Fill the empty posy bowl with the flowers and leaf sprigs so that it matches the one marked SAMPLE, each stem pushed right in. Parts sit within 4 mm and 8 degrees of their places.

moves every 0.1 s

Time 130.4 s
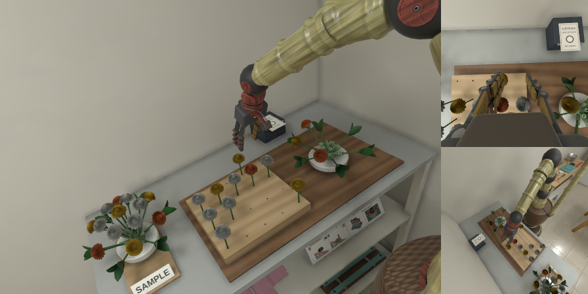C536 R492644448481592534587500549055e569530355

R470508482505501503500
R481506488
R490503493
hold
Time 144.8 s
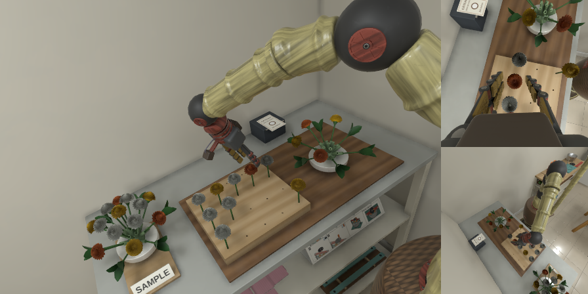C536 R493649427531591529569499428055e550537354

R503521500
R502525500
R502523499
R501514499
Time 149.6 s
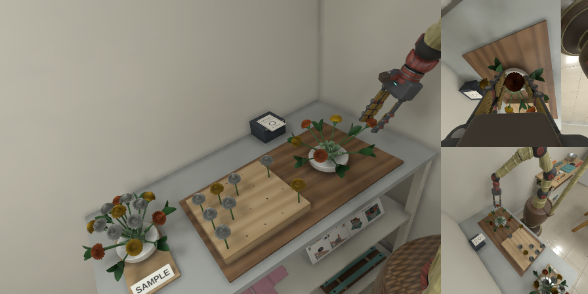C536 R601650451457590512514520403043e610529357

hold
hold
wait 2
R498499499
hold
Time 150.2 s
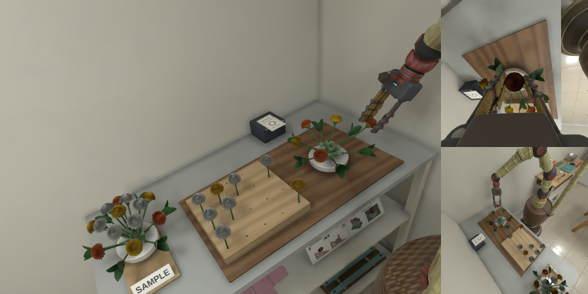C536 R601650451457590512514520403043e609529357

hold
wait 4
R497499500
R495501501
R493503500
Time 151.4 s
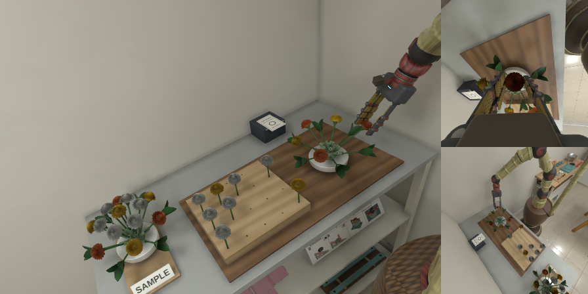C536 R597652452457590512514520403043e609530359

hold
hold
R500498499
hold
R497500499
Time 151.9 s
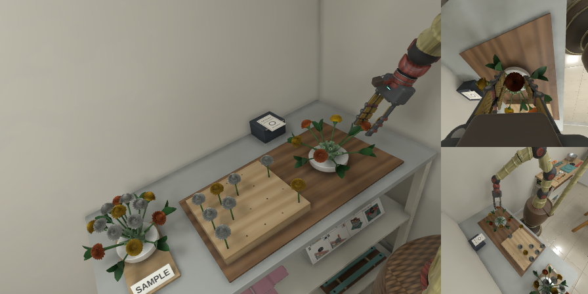C536 R597653452457590512514520403043e608530359

R495502499
R493505499
R492505499
R492504499
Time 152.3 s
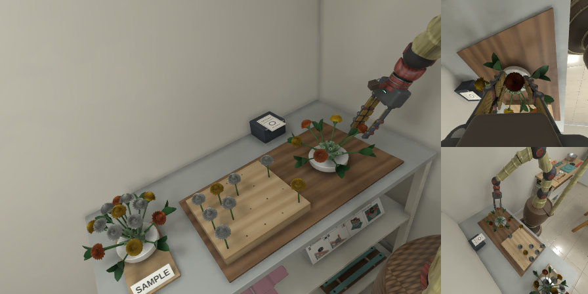C536 R594655452457590512514519403043e608530360

R494502499
hold
hold
R500500499500500501512
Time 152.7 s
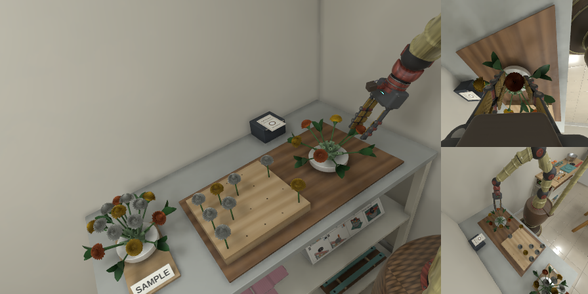C536 R593656452458590512514520403043e607530360

hold
R499499499500500500500
hold
hold
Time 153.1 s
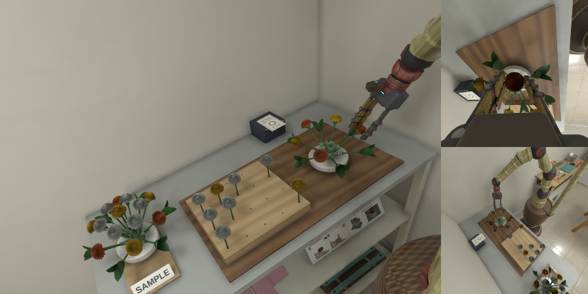C536 R593656452457590512514519403048e607530360

hold
hold
hold
R501498499
R503494498
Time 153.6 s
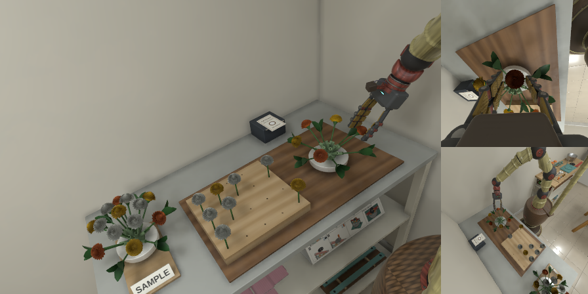C536 R593656452457590512514520403055e607530360

R505487497
R507477496
R506470493500500499500
R497467488500500497500
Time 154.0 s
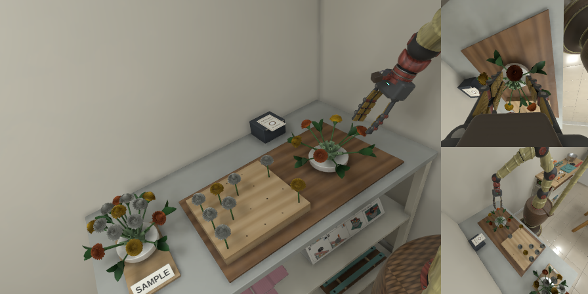C536 R596646450458590512514520403055e607528355

R484469483499501494500
R471474477497503490500
R462480472496504486500
R456489468496504483500
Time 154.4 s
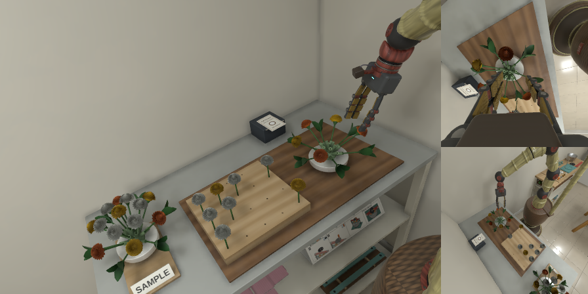C536 R583637440474596510513513402055e601523341

R454496466497504482500
R455502466497505482500
R456504466497505482500
R456507466496505482500
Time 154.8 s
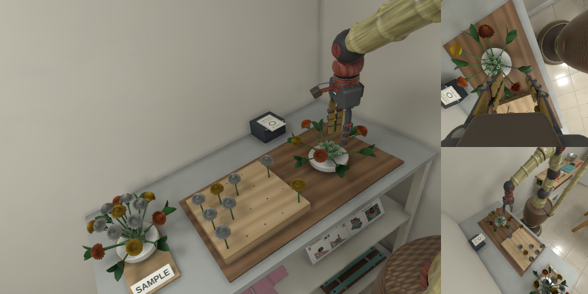C536 R563638427502600506509506401055e595521334

R455508467497506482500
R455508467498506482500
R456507466498505482500
R458508466498505484500
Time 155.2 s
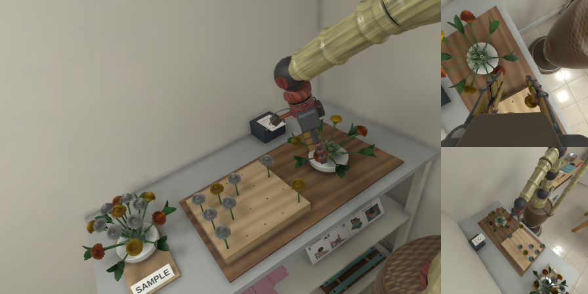C536 R546641416526596503503502400055e584523340

R459509468498505486500
R464509472498503490500
R469508476499502494500
R479506483
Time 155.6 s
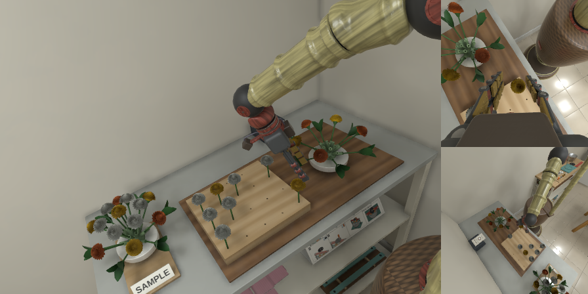C536 R528646404543590500499501400055e570528345

R488504489
R496502495
hold
hold
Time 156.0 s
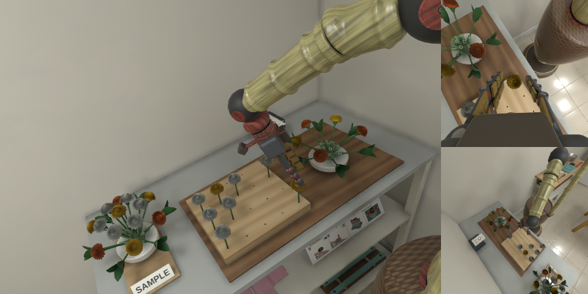C536 R526647402542591500498500400055e567528346

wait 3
R502498499
hold
R502498500
hold
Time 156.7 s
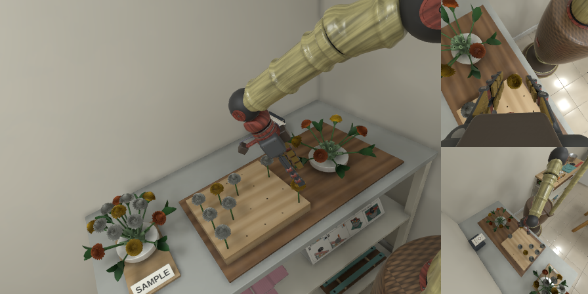C536 R526647402542591500498500400055e568528346

hold
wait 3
R502504499
R502511499499500499500
R502521499
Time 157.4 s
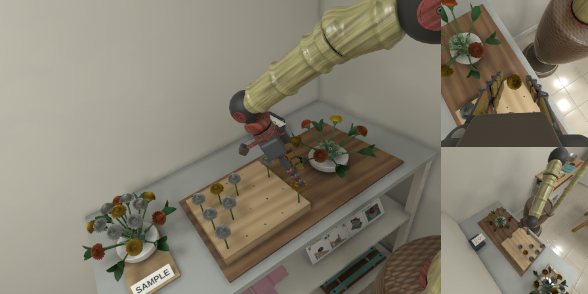C536 R527649402542591499498500400055e567529347

R501526499
R501523499
R501514499
R501505499
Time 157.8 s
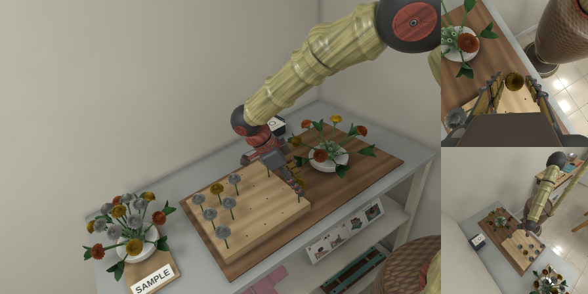C536 R526659402543590498498499400055e563532350

R502501498
hold
R501498499500500500479
R501498500
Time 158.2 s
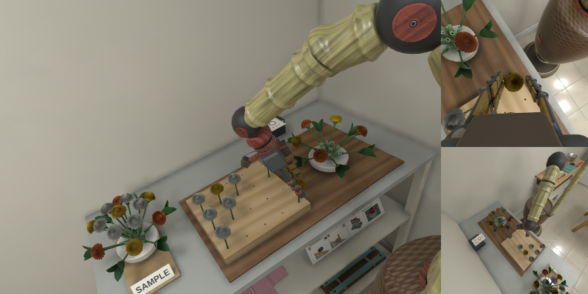C536 R527659402543590499498499400055e563532350

hold
hold
hold
hold
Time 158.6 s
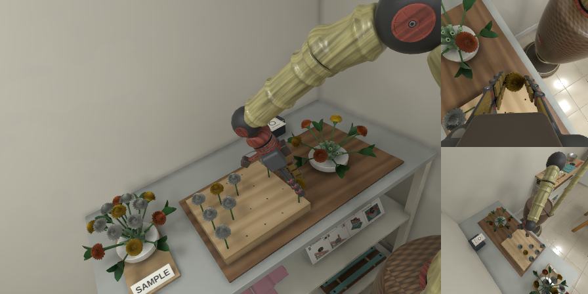C536 R527659402543590499498499400045e563532350

hold
hold
R501497499
R501493499
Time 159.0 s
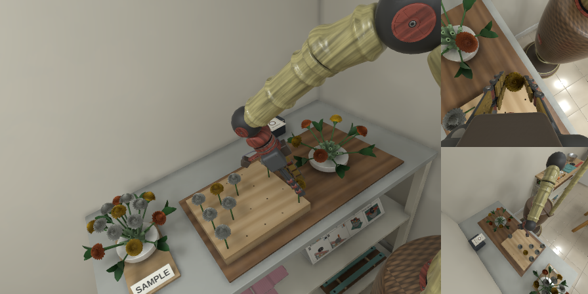C536 R527659402543590499498499400044e563532350

R501486499
R501475499
R502465499
R507460502501501501500
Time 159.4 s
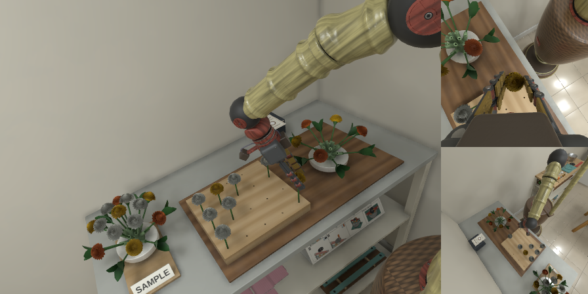C536 R527650402542591499498500400044e566529347

R514461504503502502500
R524464507507504504500
R533469507510506506500
R538475506513508509500
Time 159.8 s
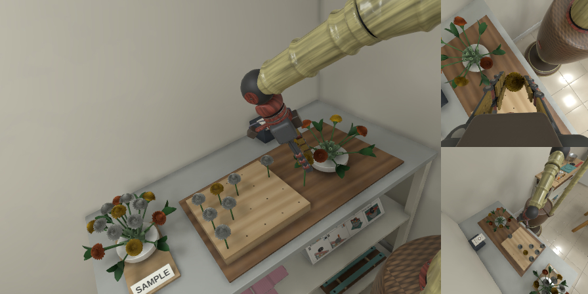C536 R535636404537593505493508401044e580523338

R539479507514509510500
R540483507514510511500
R540487509514510511500
R540490509514510512500
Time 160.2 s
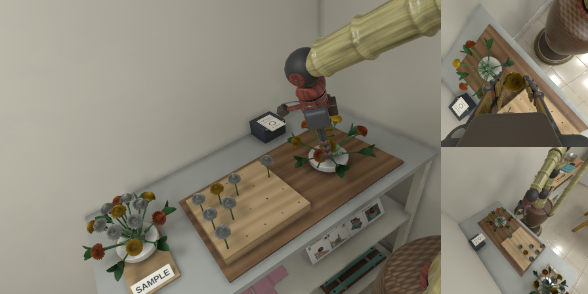C536 R551629407524595519477525406044e598520321

R541492510513509512500
R542495511513509512500
R541500512513509513500
R540507512512510513500
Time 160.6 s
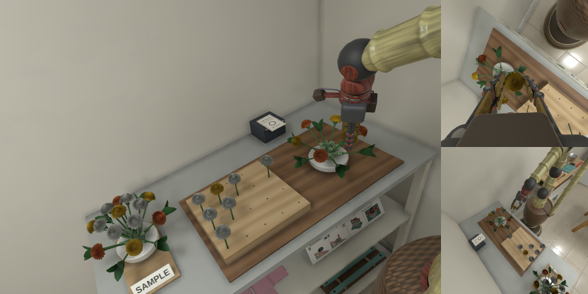C536 R566628411512594532461535414044e609522303

R539514512511509513500
R533525510510508512500
R526534509509507510500
R516537510506505507500e487500514
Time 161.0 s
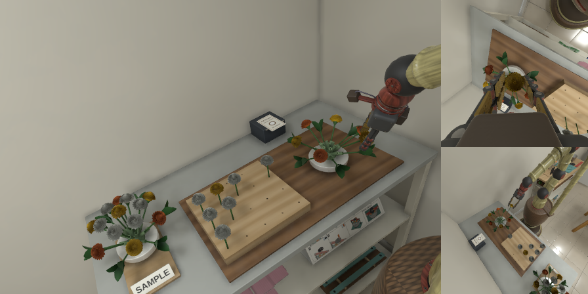C536 R582638416499588547443538427044e606525295

R508534512504503504500e488498526
R501524512502502502500e492497528
R498515509
R497505505
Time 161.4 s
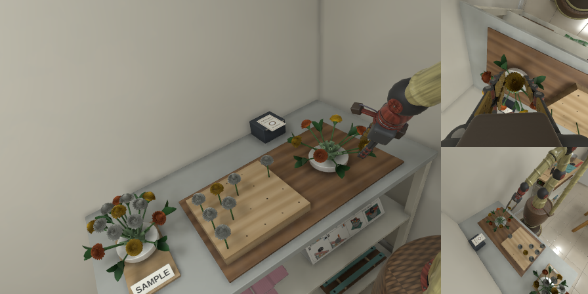C536 R583649420497587550440538430044e602524305

hold
hold
hold
hold
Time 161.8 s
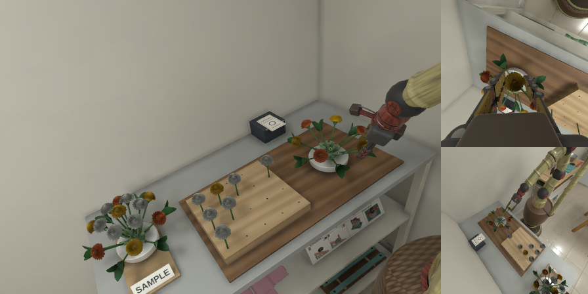C536 R582649421497587550440538430044e602524306

hold
hold
hold
R500499501
R499501503
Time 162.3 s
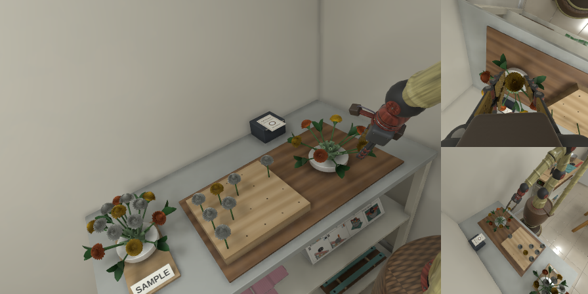C536 R582649421497587550440538430044e602524306

R499502505
R498503505
R498503504
R498503503
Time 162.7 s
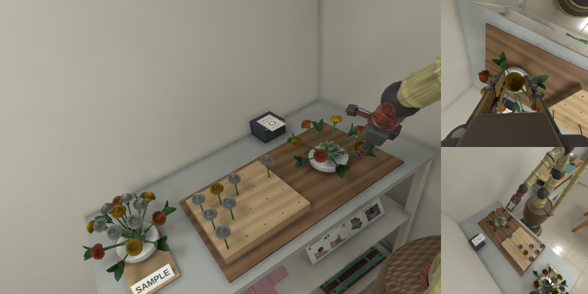C536 R581651423497587550440538430044e602524310

R499502503
R499502503
hold
hold
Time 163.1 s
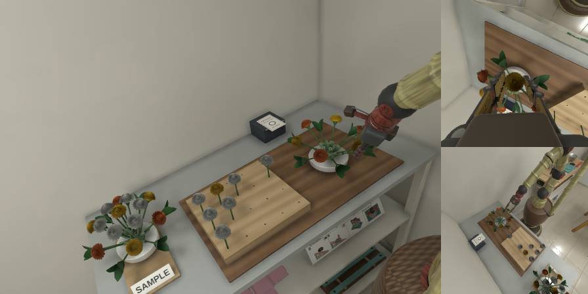C536 R581653425497587550440538430044e601524313

hold
hold
hold
R500501502
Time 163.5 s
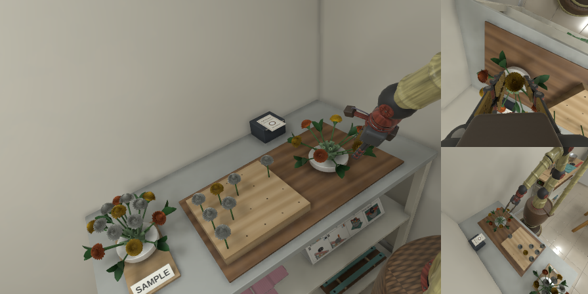C536 R581653425497587550440538430044e601524312

R498503504
R497505506
R497505507
R498505505
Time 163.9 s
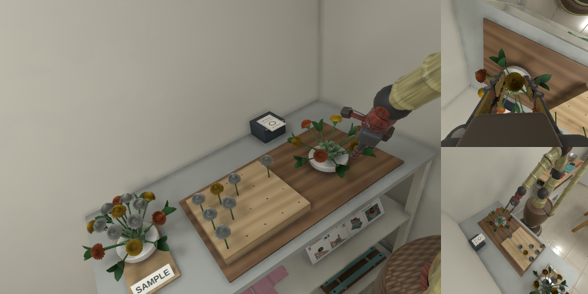C536 R579655427497587550440538430044e600525317

R498503504
hold
hold
hold
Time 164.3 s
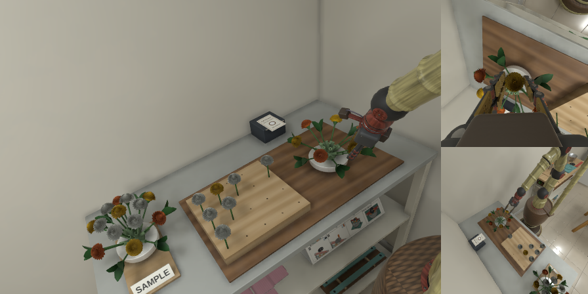C536 R579656428497587550440538430044e600526318

R501499500500500500511
hold
hold
hold
hold
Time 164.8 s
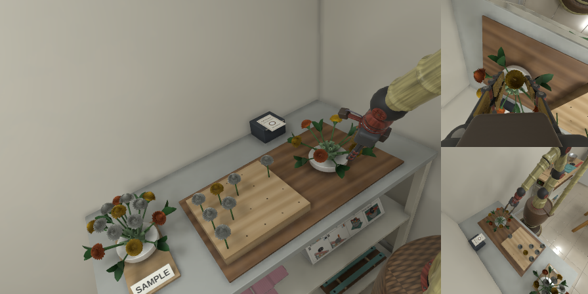C536 R578656428497587550440538430050e600526318

hold
hold
R501494496
R501488494
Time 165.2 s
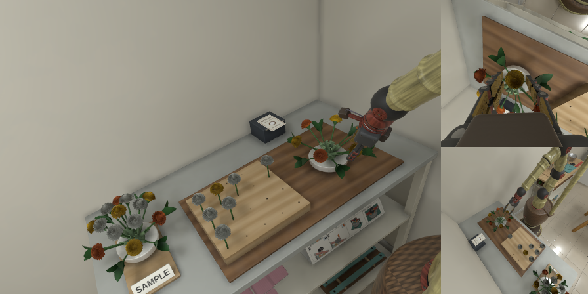C536 R578656428497587550440538430055e600526317

R500479490
R498472487499499500500
R489468491498498499500
R478469497495497497500
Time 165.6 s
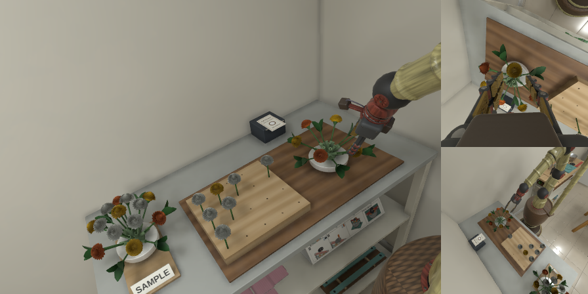C536 R575644424497587549441538428055e603524308

R465474504491496494500
R455481508487495492500
R448490509485493491500
R445496509485492491500
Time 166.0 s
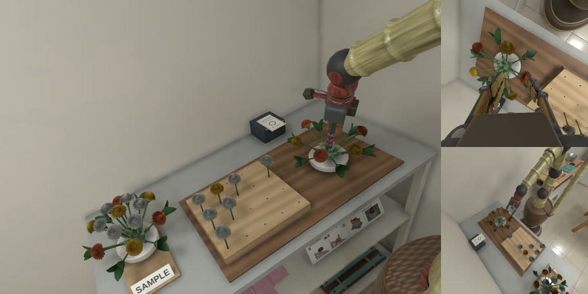C536 R557638427505595532451530418055e599522321

R444502508485492492500
R445506507485492492500
R446509507484492493500
R446509508484492494500
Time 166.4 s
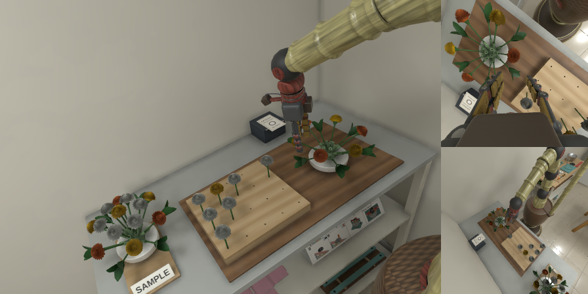C536 R534640431514598511463516408055e583525344

R448509508485492495500
R451510508486493495500
R456510506490495497500
R463509505494497499500
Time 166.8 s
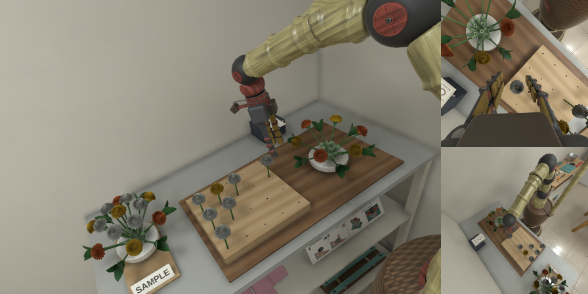C536 R514645435520598495472501404055e565534362

R475506503
R485504502
R494501500500500501500
hold
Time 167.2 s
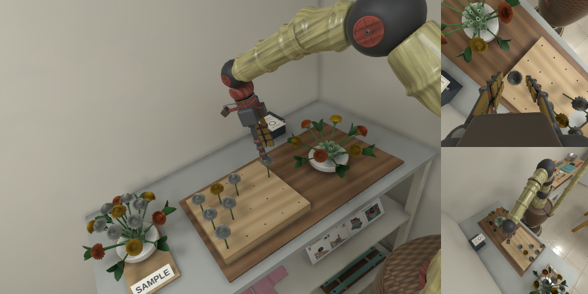C536 R508647436520598494473500404055e559538366

hold
hold
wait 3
R501504499
R500511499500500499500
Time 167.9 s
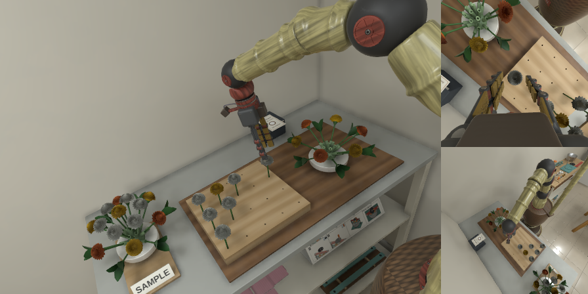C536 R508647436519598494472500404055e559538366

R500520498
R500525499
R502522499
R502514499
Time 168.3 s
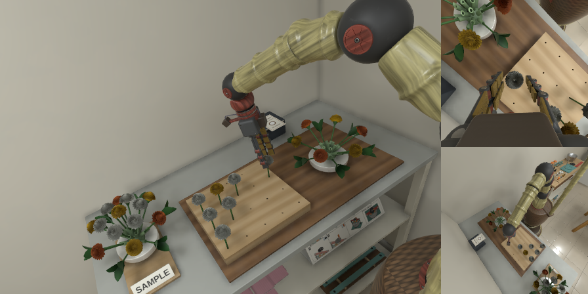C536 R508656436521598494473500404055e557542369

hold
hold
R501498499
R501499499500500500479
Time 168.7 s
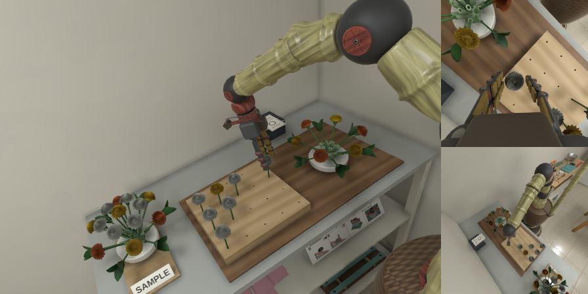C536 R508659436520598494472500404055e557542369

hold
hold
hold
hold
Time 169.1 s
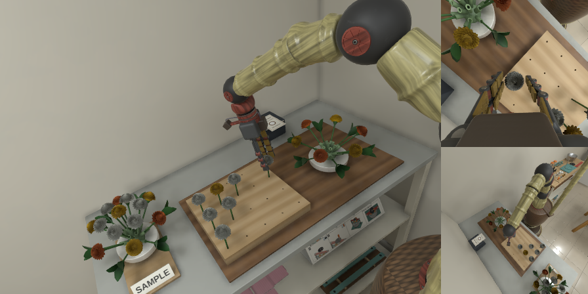C536 R508659436521598494472500404053e556542369

hold
hold
hold
hold
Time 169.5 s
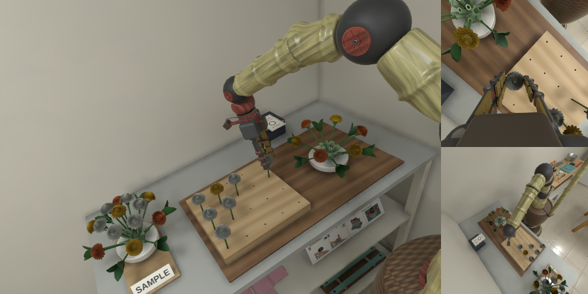C536 R508659436521598494472500404044e556542369

hold
R501496499
R501492499
R501485499
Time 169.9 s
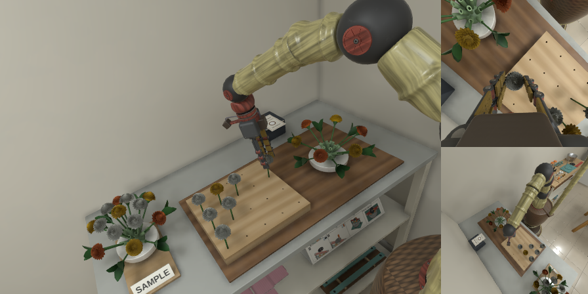C536 R508657436521598494472500404043e557542369

R502478499
R502472499
R501470500
R501474500
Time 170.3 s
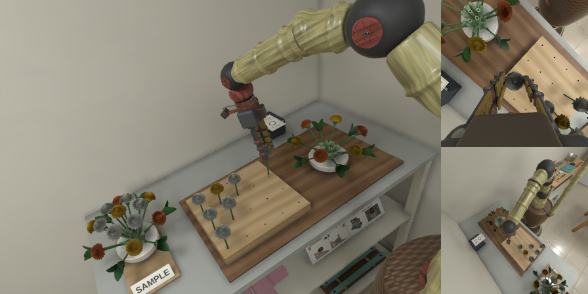C536 R508648436520598494472500404043e559539367

R501482499
R501490499
R501494499
hold
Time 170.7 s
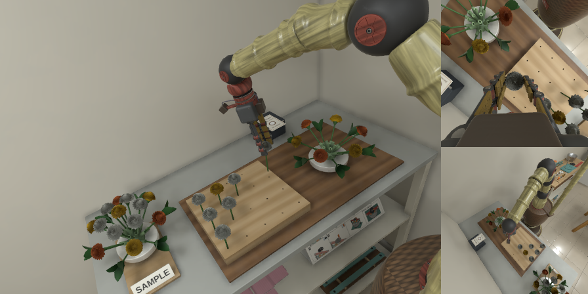C536 R508643436520598494472500404043e560538366

hold
hold
R503494499
R506488499
R516480499501500500500
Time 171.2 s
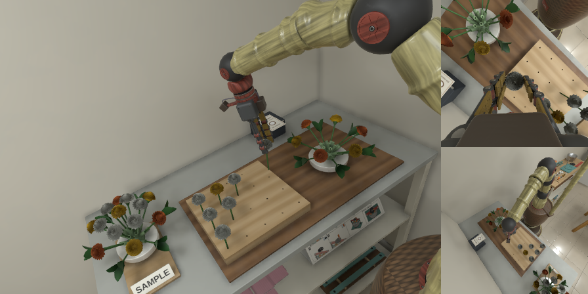C536 R509641436520598494473500404043e560537365

R527476498502499500500
R538474494506497500500
R546476490510494500500
R551479487513493499500
